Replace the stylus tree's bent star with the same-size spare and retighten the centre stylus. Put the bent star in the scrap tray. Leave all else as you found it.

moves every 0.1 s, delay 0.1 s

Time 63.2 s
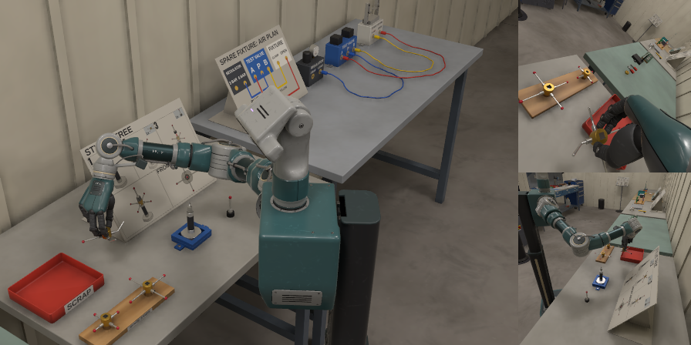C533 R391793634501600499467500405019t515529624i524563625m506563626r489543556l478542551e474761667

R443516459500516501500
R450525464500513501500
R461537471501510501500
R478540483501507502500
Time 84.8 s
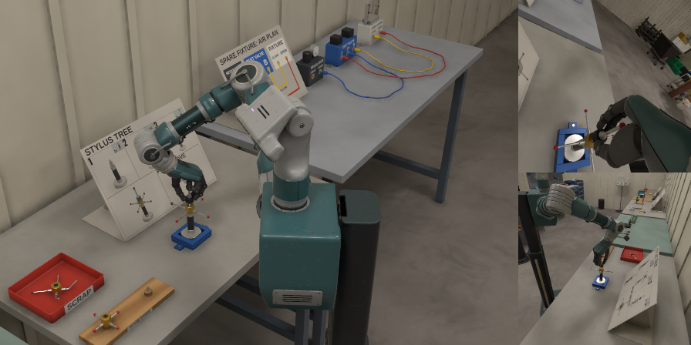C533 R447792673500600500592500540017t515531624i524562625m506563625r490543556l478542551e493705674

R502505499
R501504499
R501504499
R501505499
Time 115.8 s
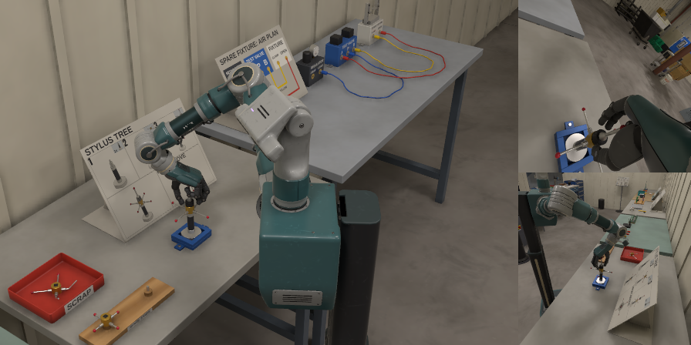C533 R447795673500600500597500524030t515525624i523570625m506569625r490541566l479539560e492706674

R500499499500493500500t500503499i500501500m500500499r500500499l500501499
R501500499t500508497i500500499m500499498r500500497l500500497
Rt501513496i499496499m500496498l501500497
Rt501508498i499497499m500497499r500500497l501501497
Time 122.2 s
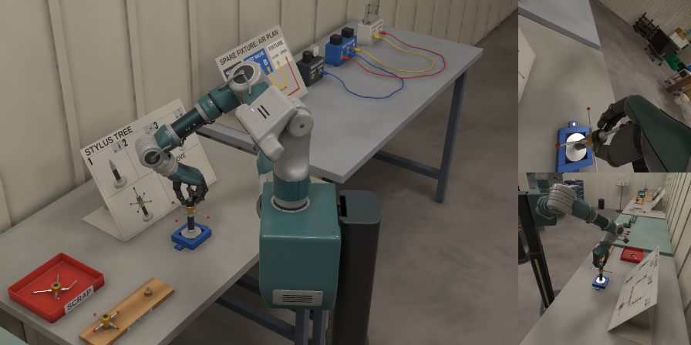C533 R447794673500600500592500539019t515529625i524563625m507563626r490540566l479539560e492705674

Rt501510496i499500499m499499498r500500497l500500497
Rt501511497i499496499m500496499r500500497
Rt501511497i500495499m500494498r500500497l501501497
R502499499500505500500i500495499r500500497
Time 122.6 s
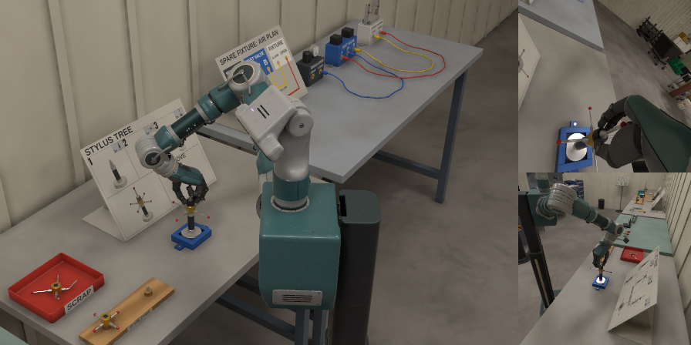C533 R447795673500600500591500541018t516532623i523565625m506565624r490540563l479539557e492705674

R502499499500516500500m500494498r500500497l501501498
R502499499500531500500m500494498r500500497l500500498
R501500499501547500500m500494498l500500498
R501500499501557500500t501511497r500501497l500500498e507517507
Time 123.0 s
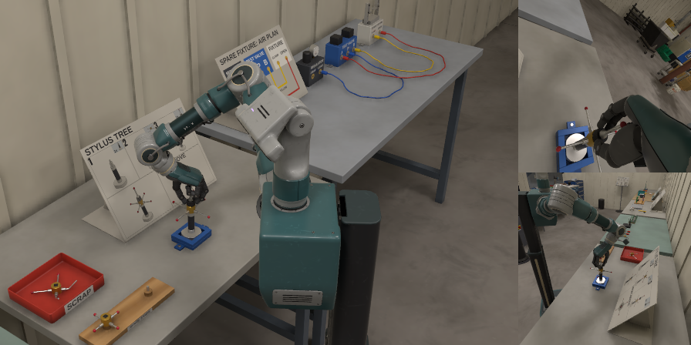C533 R447795673500600500598500521017t515532623i524564625m506564624r490540560l479540554e491706674

R502500499501562500500
R502500498501560501500i499496499l500501498
R502499498501554501500
R502500497500549501500r499501499e532517508
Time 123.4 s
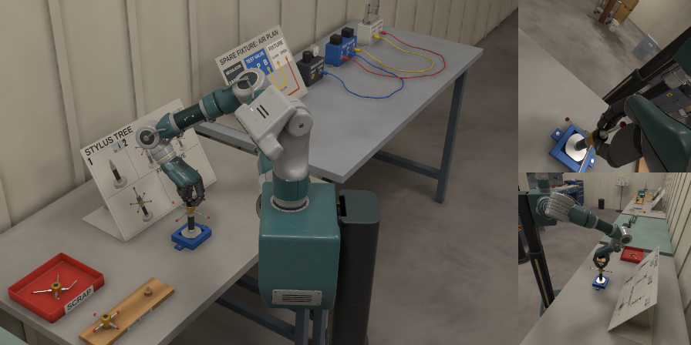C533 R447795673500600500582500443017t515532623i523564625m506564624r490541557l479540552e497712677

R501500497500546500500e523501503
R501500497501544500500e519484498
R501500498501543500500r500502499l500501500
R502500497501548500500
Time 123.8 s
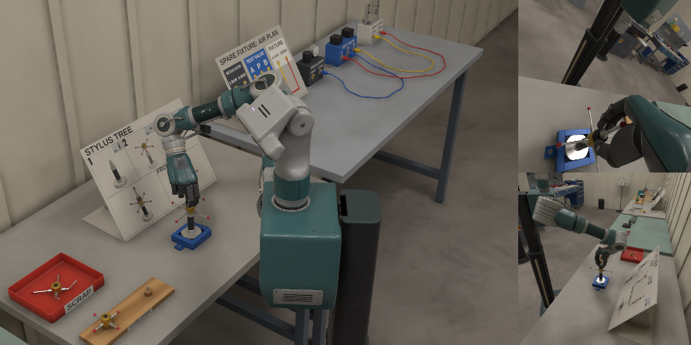C533 R447794673500600500530500405017t515532623i523564625m506564624r490542556l478541551e507713679

R502501497500555500500
R502501498501561500500
R502501498501563500500
R501501497501563500500
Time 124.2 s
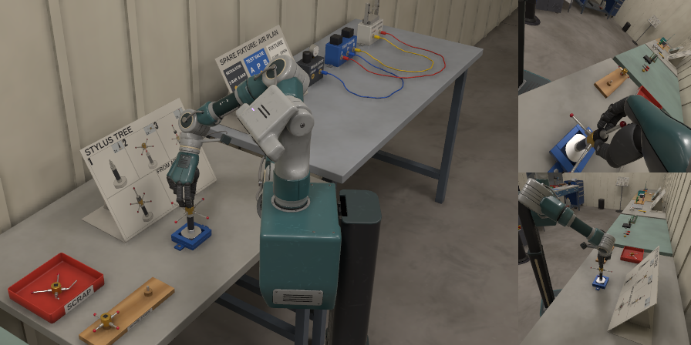C533 R447794673500600500457500409017t515532623i523563625m506564624r490543556l478542551e516699675

R501501497501562500500
R501501498501553500500
R501501498501542500500
R500501498501525500500
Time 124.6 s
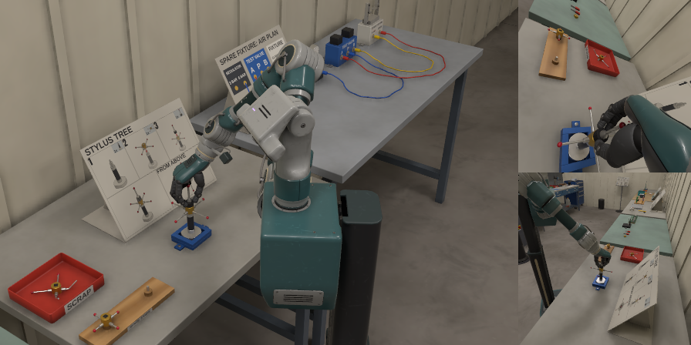C533 R447794673500600500404500471017t514532623i523563625m506564624r490543556l478542551e523687667

R500500497501511500500
Rt504511497
hold
hold
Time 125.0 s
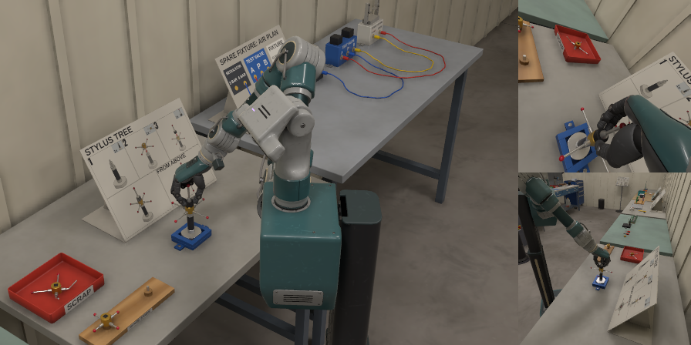C533 R447794673500600500400500495017t514532623i523563624m506564624r490543556l478542551e523684666

R500500498500502500500t504513496i499495499m499493498
R500500498500506500500t504515496m499492498
R501501498500511500500t505516495i499494498m500491497
R501500498500515500500
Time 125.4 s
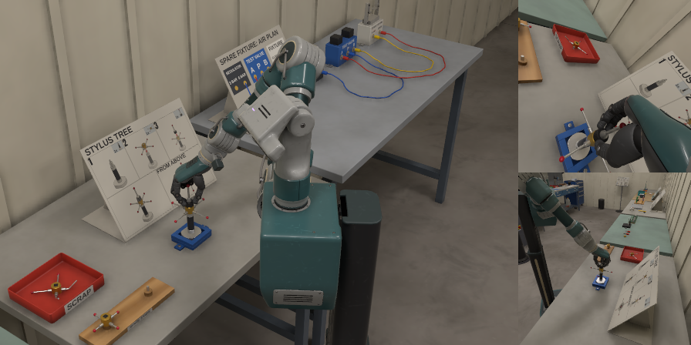C533 R447794673500600500400500498016t514532623i523563625m506564624r490543556l478542551e523684665

R500500498500520499500
R500500498500523499500
R500501498501522500500
R500500499501519500500
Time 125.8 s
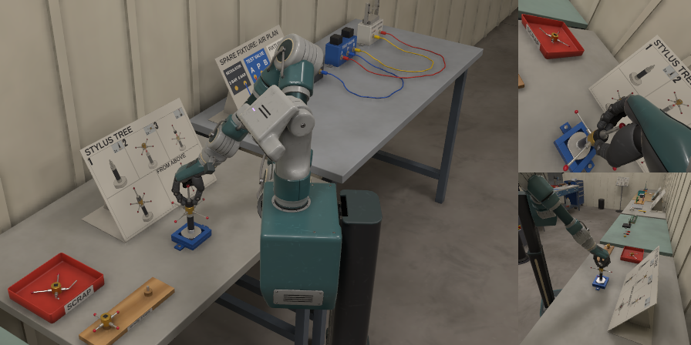C533 R447794673500600500403500523016t514532623i523563624m506564625r490543556l478542551e521681664

R501500499500514500500
R501500499500510500500
R500500499500506500500
hold
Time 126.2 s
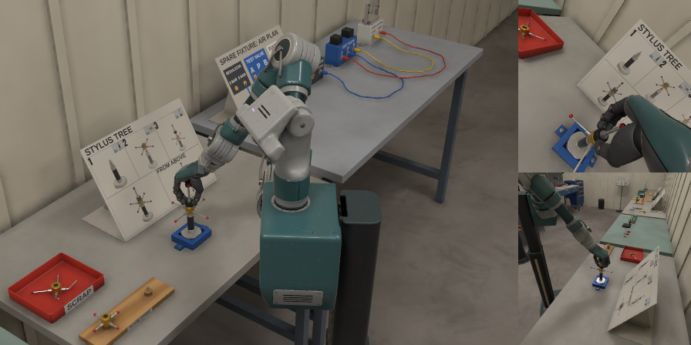C533 R447794673500600500409500542016t514532623i523563624m507564625r490543556l478542551e520681664

hold
R501500498
Rt507516495
Rt503508498i500497499m499495498
Rt499500500i500499500m500499500
Rt500499500i500501500m500501500
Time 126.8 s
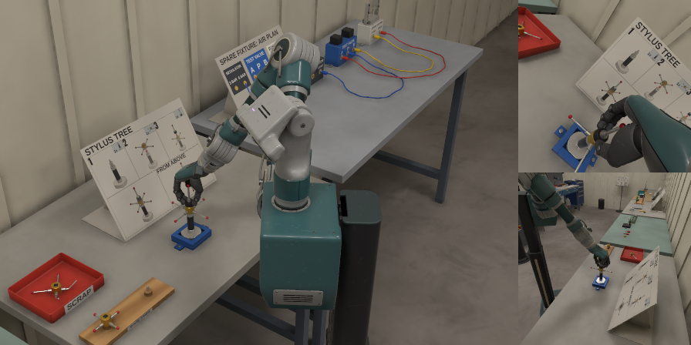C533 R447794673500600500410500544016t514532623i523563624m506564625r490543556l478542551e520681664

Rt501499500i500502500m500502500
Rt501498500i500503500m500502500
Rt501498500i500503500m500502500
Rt500497500i500503500m501503500
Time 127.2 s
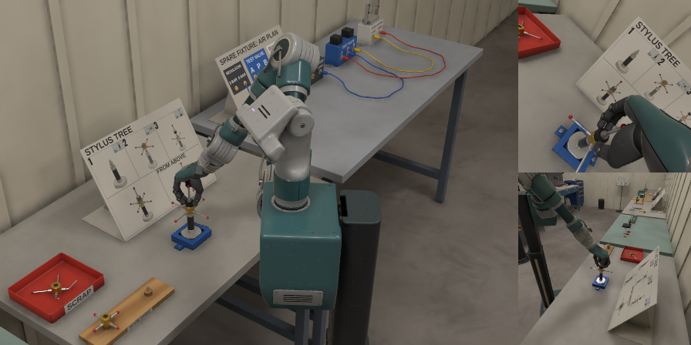C533 R447795673500600500410500544021t513530624i524565624m506567625r490543556l478542551e520681664

Ri500501500m501503500
hold
Rt501497500i500501500m500501500r500499502l500499501
Ri500502500m499500500r500498506l501498505
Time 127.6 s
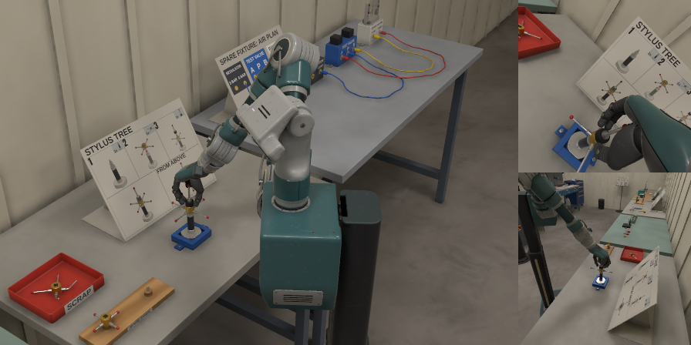C533 R447795673500600500410500545026t513527624i524567624m507570625r490543556l478542551e519681664

Rt501497501i500503501r500499504l500499503
Rr500497504l501498505
Rr500498504l500499504
Rt501499500
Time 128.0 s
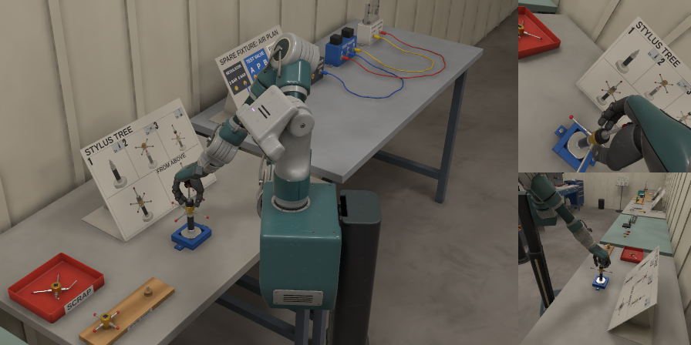C533 R447795673500600500410500545031t514524625i524570625m506570625r490540562l478539556e519681664

hold
Rr500500502l501500501
R500498499t500498500i500503500m500503500l501500501
R500491499t500495500i500506500m500506500r500501501
R501481499i500505500r500501501
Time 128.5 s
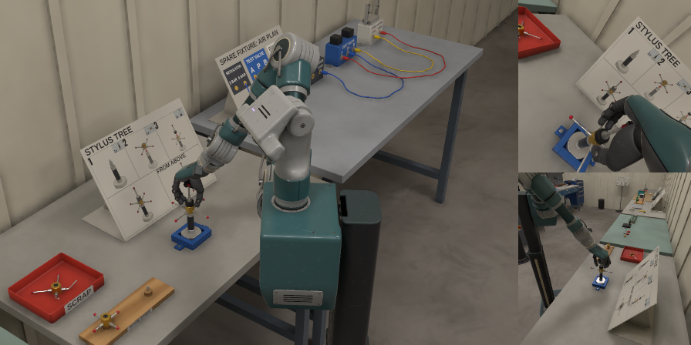C533 R447794673500600500410500545035t515522624i524572625m506572625r490539566l479539559e519681664

R501463499500503500500
R501452499500506500500
R501457497501507500500
R502472496501506500500e507483478
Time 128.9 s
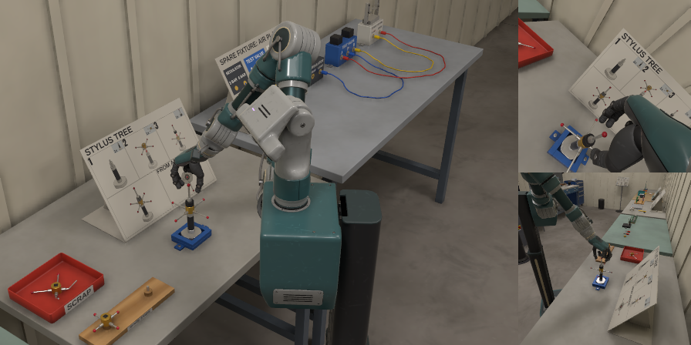C533 R447779673500600500413500549043t515518624i524576625m506576625r490540566l479539559e519669652

R503482497500505500500e522500496
R504484498499505500500e527505501
R504483496500505500500e523503499
R504482494500505500500e521503498
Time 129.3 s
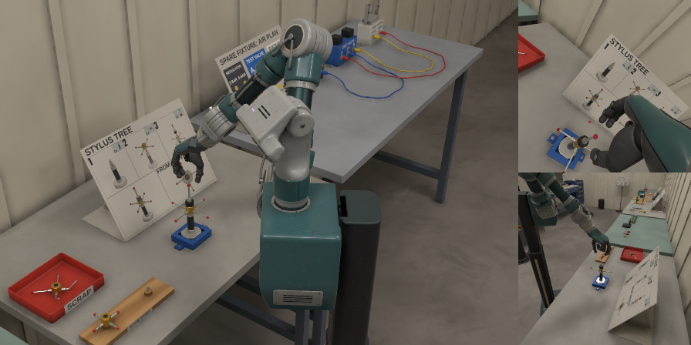C533 R449772672500600500417500555043t515518624i524576625m506576625r490540566l479539559e525665646

R503483493500505500500e521504498
R509480487500508500500e530508498
R519474476501514500500e546516497
R525473471501516500500e549520497
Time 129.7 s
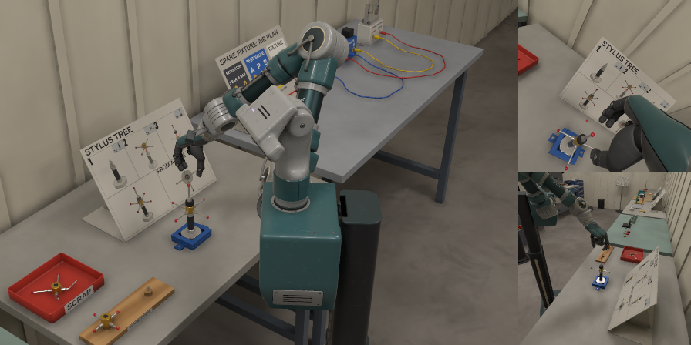C533 R451764668500600500423500563043t515518624i524576625m506576625r490540566l479539559e535666645

R522480474500514500500e535518498
R513490485500509499500e518511501
R504497493
hold
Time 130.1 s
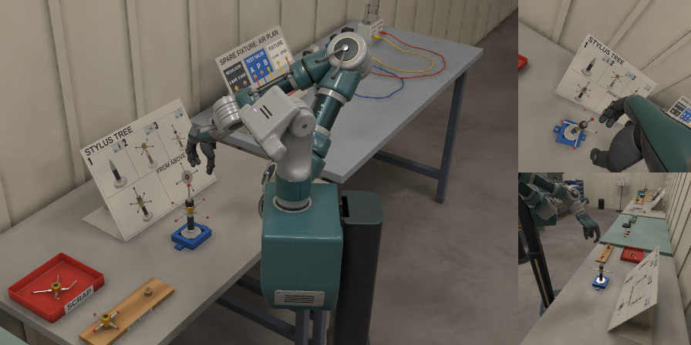C533 R459757660500600500434499575043t515518624i524576625m506576625r490540566l479539559e550673644

hold
hold
hold
hold
R499499499
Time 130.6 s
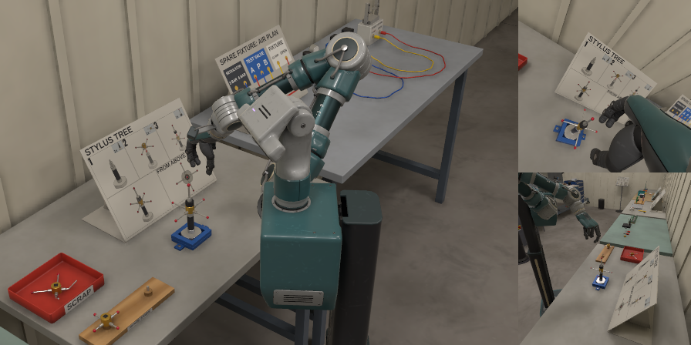C533 R459757660500600500434500576043t515518624i524576625m506576625r490540566l479539559e550673644

R498500499
hold
R499500499
hold
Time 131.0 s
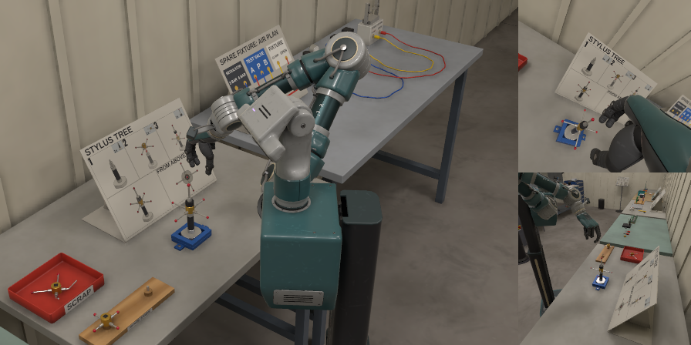C533 R458757660500600500434500576043t515518624i524576625m506576625r490540566l479539559e550673645

hold
hold
hold
hold
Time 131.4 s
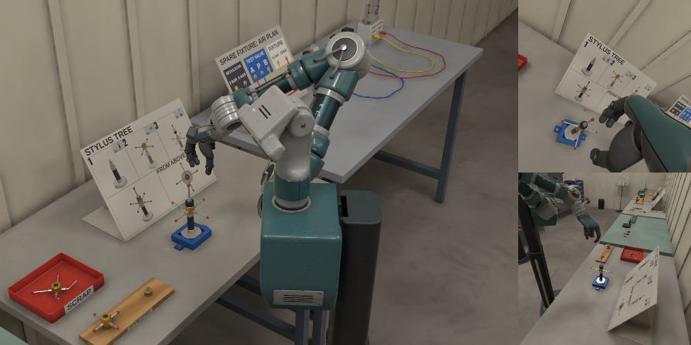C533 R458757660500600500434500576043t515518624i524576625m506576625r490540566l479539559e550673645

hold
hold
hold
hold
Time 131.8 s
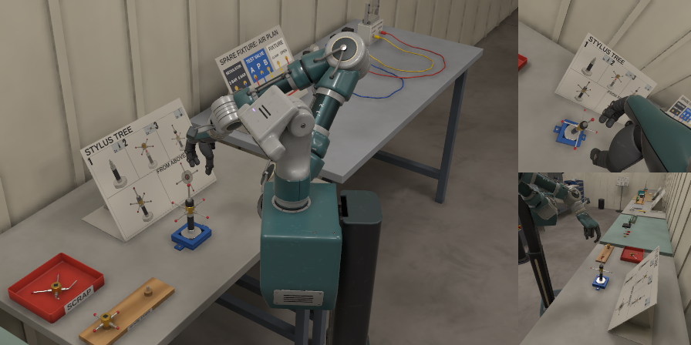C533 R458757660500600500434500576043t515518624i524576625m506576625r490540566l479539559e550673645

done
